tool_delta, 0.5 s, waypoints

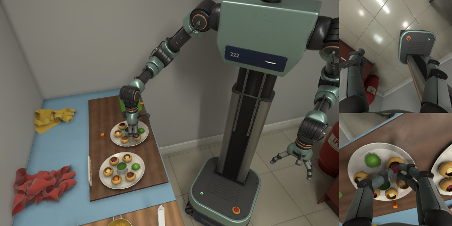R -177 800 830, 0 100 0, -8 0 -100, 8, tips 0 -13 145, 12 14 147, -12 10 146. L 522 815 622, 0 100 0, -86 0 51, 126, tips 0 75 145, 12 -74 147, -12 -74 147. Base. Camera 859, 0 63 78, 100 1 0

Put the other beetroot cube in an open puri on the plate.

R499500501500500501507t500496500i500504500m500504500 L500500500 B500500500
